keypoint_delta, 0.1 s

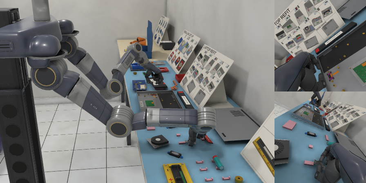R 219 617 1011, -12 98 17, 22 -14 97, 3, tips 18 33 107, 19 58 108, 6 44 69, -10 40 62, -21 39 56. L 97 548 1537, 0 100 -1, -100 0 -9, 4, tips 18 -33 106, 19 -61 108, 6 -43 74, -10 -40 66, -22 -39 60. Base. Camera 620, 0 36 93, 100 0 0

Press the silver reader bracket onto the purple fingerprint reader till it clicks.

R500500500501500505499501496t500503499i501495498m500500498r500500499l500501499 L500500500496500500505500501t500500500i500500500m500500500r500499499l500500500 B500500500
